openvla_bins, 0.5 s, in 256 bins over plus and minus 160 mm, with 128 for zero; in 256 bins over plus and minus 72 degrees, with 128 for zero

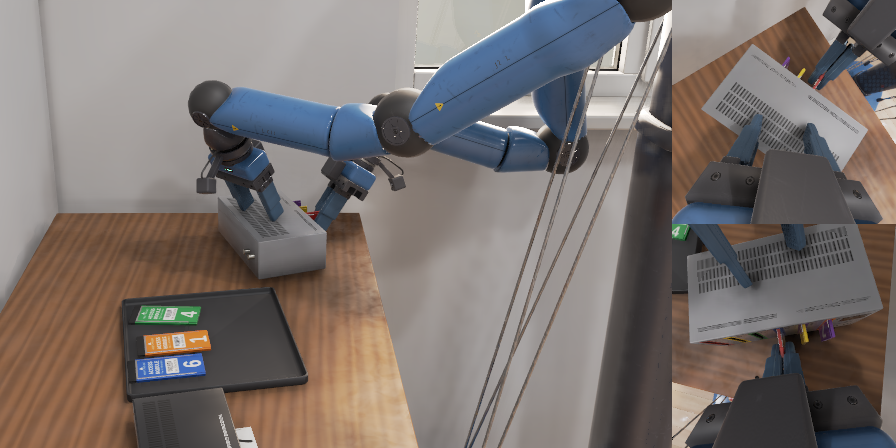R -29 -4 1620, -53 84 10, -41 -36 84, 6. L -130 -31 1562, 27 69 67, 77 26 -58, 60. Camera 660, 3 -92 -38

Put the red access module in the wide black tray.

176 118 147 128 128 128 0 128 128 128 128 128 128 163
